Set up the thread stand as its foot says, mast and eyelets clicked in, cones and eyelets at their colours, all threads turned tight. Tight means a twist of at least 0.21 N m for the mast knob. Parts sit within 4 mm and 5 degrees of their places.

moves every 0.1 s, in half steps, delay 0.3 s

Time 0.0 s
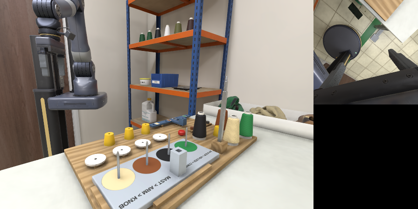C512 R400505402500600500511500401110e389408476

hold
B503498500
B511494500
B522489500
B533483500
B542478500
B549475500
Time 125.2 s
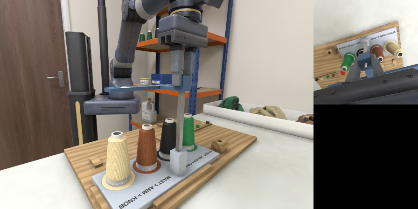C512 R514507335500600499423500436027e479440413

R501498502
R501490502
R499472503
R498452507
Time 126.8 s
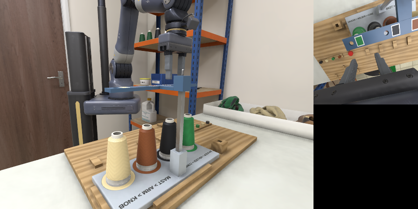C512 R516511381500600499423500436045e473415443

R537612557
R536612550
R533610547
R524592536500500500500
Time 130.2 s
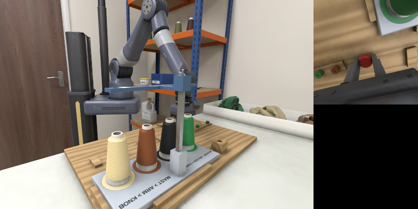C512 R528566404500600500423500436031e498434433

R484396480
R478382470
R475378462
R472378459
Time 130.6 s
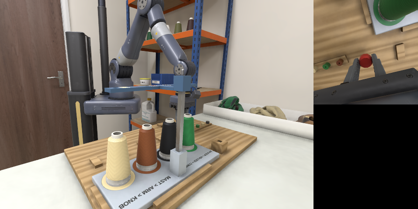C512 R526550401500600500423500436031e490425438

R472380455
R470386445
R473396435500500500500
R476404421
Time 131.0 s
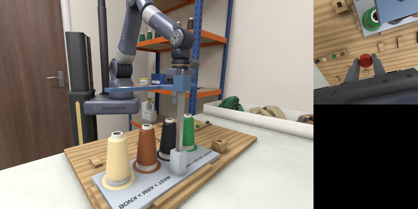C512 R521523392500600500423500436031e477416445

R480418409
R485438394
R491454381
R495466374
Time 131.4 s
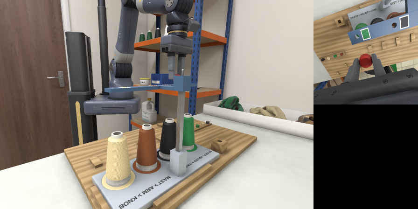C512 R515502375500600500423500436031e473415442

R496474377
R497484392
R498494411
R498514445
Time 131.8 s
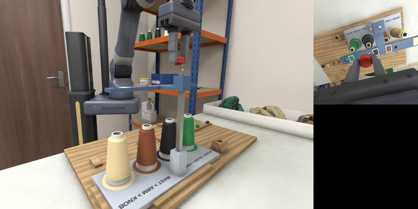C512 R514493349500600501423500436031e477428424

R500530477
R502520495
hold
R501500502
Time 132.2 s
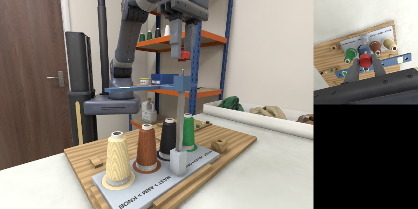C512 R513495335500600500423500436031e479440413

hold
R501500502
R501504502
R501508502
R501508502
R501510502
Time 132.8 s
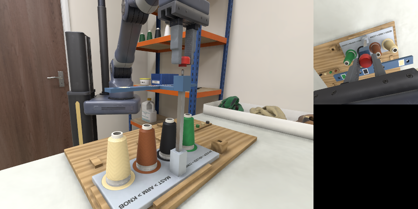C512 R514496335500600500423500436031e479441412

R501510502
R501514502
R501510502
R499508503
